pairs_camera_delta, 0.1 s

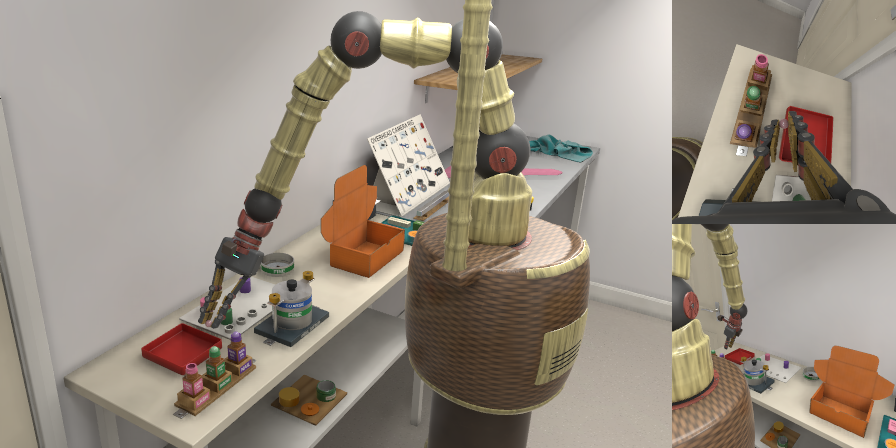R -277 209 1476, -41 91 1, -89 -41 19, 14. Base. Camera 913, 1 -92 -40

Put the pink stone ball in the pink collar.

position x=-7 y=+10 z=-51 rotation rx=+4.1 ry=-2.6 rz=-5.3 grip=-14 | base forward=+0 left=+0 turn_left=+0.0
